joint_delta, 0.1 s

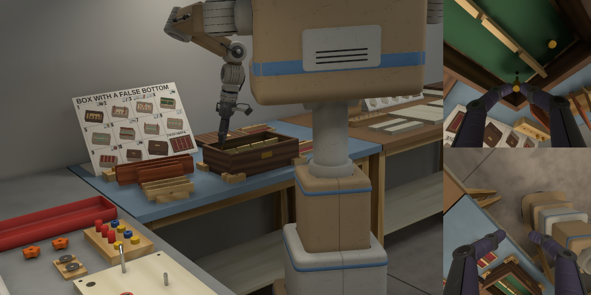R joints 116 35 -114 133 -69 9 15, 292 -237 1073, 0 0 -100, -99 16 0, 34, tips 0 -25 146, 0 25 147. L joints 89 28 -121 106 -71 -15 154, 344 295 920, 5 21 -98, -97 24 0, 7, tips 0 11 145, 0 -12 146. Torso joints 631. Base. Camera -1376 326 1381, 96 -2 -27, -4 -100 -7

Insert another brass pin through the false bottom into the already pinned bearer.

R499500499500501499500501t500499501i500501500 L475504511485502482484493t500485493i500523489 B500500500
